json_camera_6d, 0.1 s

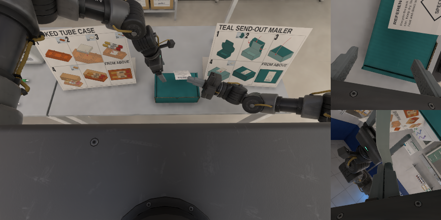R 109 -135 614, -95 -32 4, -21 70 68, 0. L -12 -191 684, 31 31 90, 9 93 -35, 90. Base. Camera 1492, 0 -35 -94
{"right": {"position": [0.109, -0.135, 0.614], "rotation": [0.246, -0.637, 0.730, -0.207, 0.701, 0.682], "gripper": 0.000}, "left": {"position": [-0.012, -0.191, 0.684], "rotation": [0.947, -0.188, -0.261, 0.089, 0.933, -0.348], "gripper": 0.090}, "base": [0.000, 0.000, 0.000]}

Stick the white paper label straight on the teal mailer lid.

{"right": {"position": [0.109, -0.135, 0.614], "rotation": [0.245, -0.638, 0.730, -0.207, 0.702, 0.682], "gripper": 0.000}, "left": {"position": [0.000, -0.197, 0.695], "rotation": [0.950, -0.119, -0.288, 0.021, 0.947, -0.321], "gripper": 0.089}, "base": [0.000, 0.000, 0.000]}
